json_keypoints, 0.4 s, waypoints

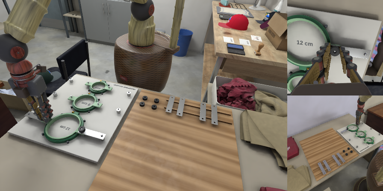R 702 39 61, 0 0 -100, 52 -86 0, 22. Base. Camera 832 615 559, -62 -45 -64, -61 79 4
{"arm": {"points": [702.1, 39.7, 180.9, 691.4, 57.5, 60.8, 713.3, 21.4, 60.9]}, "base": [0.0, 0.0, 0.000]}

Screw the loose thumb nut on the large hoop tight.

{"arm": {"points": [700.7, 39.9, 181.0, 708.6, 53.8, 61.0, 694.5, 24.6, 61.0]}, "base": [0.1, 0.0, 0.000]}
